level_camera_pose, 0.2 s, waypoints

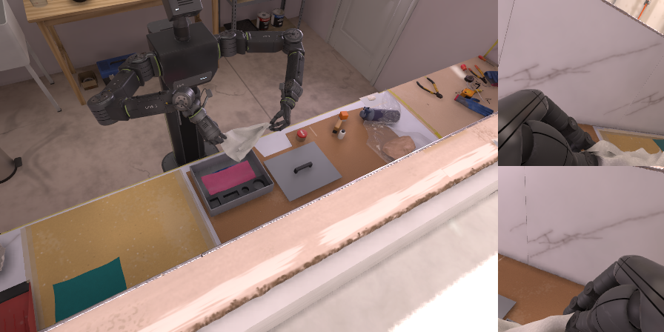R -37 855 704, 44 87 23, 47 0 -89, 0, tips 13 37 105, 20 43 106, 4 41 106, -11 38 102, -23 40 92. L 158 926 831, -79 41 -46, -51 0 86, 0, tips 12 -32 105, 19 -43 106, 3 -41 106, -11 -38 102, -23 -40 92. Base. Camera 1248, 6 83 56, 100 -7 0
R491714426544587523547500411000t500500500i500500500m500500500r500500500l500500500 L540731458421541454449500586000t500500500i500500500m500500500r500500500l500500500 B500500500

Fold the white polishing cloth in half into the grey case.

R492710427532593517548499412000t501514495i498491497m500495497 L538737457418528450448500585000t502486495i498508497m501504498
